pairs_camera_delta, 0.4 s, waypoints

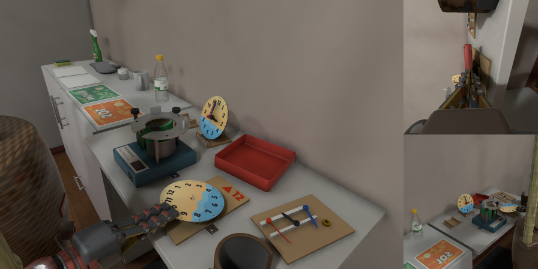R -76 169 522, 67 -21 71, -12 91 39, 2. Camera 452, 2 -87 -49

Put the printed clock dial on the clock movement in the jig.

position x=-2 y=+2 z=+0 grip=-2
